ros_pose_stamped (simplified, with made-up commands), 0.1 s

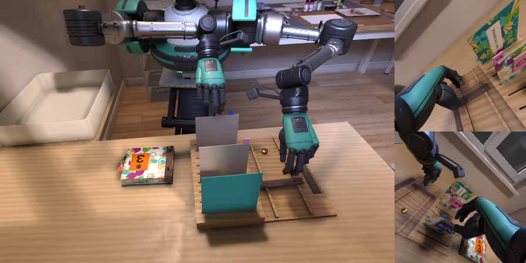R 420 130 185, 12 2 -99, 97 19 12, 11, tips 15 34 124, 23 60 125, 7 60 125, -10 40 66, -22 40 59. L 540 322 97, 1 0 -100, -98 -18 -1, 27, tips 15 -25 125, 24 -68 125, 6 -68 125, -10 -40 66, -21 -39 60. Base. Camera 990 154 570, -76 -11 -64, -12 99 -3
right_pose: {position: {x: 0.4203, y: 0.1303, z: 0.1847}, orientation: {x: 0.635, y: 0.770, z: 0.047, w: 0.039}}
right_gripper: {position: 0.0114}
right_thumb: {thumb_x: 0.0146, thumb_y: 0.0335, thumb_z: 0.1245}
right_index: {index_x: 0.0235, index_y: 0.0599, index_z: 0.1251}
right_middle: {middle_x: 0.0068, middle_y: 0.0600, middle_z: 0.1254}
right_ring: {ring_x: -0.0097, ring_y: 0.0399, ring_z: 0.0662}
right_little: {little_x: -0.0217, little_y: 0.0395, little_z: 0.0590}
left_pose: {position: {x: 0.5396, y: 0.3218, z: 0.0966}, orientation: {x: -0.769, y: 0.639, z: -0.002, w: 0.003}}
left_gripper: {position: 0.0274}
left_thumb: {thumb_x: 0.0148, thumb_y: -0.0253, thumb_z: 0.1246}
left_index: {index_x: 0.0235, index_y: -0.0677, index_z: 0.1251}
left_middle: {middle_x: 0.0062, middle_y: -0.0678, middle_z: 0.1253}
left_ring: {ring_x: -0.0095, ring_y: -0.0401, ring_z: 0.0662}
left_little: {little_x: -0.0211, little_y: -0.0393, little_z: 0.0597}
base: {forward: 0.0000, left: 0.0000, turn_left: 0.000}

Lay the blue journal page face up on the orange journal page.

right_pose: {position: {x: 0.4204, y: 0.1300, z: 0.1849}, orientation: {x: 0.635, y: 0.770, z: 0.047, w: 0.039}}
right_gripper: {position: 0.0115}
right_thumb: {thumb_x: 0.0146, thumb_y: 0.0331, thumb_z: 0.1245}
right_index: {index_x: 0.0235, index_y: 0.0600, index_z: 0.1251}
right_middle: {middle_x: 0.0067, middle_y: 0.0597, middle_z: 0.1258}
right_ring: {ring_x: -0.0097, ring_y: 0.0398, ring_z: 0.0662}
right_little: {little_x: -0.0216, little_y: 0.0395, little_z: 0.0591}
left_pose: {position: {x: 0.5387, y: 0.3222, z: 0.0576}, orientation: {x: -0.780, y: 0.626, z: -0.002, w: 0.003}}
left_gripper: {position: 0.0273}
left_thumb: {thumb_x: 0.0146, thumb_y: -0.0254, thumb_z: 0.1246}
left_middle: {middle_x: 0.0062, middle_y: -0.0672, middle_z: 0.1254}
left_ring: {ring_x: -0.0096, ring_y: -0.0400, ring_z: 0.0663}
left_little: {little_x: -0.0209, little_y: -0.0394, little_z: 0.0597}
base: {forward: 0.0000, left: -0.0001, turn_left: 0.000}
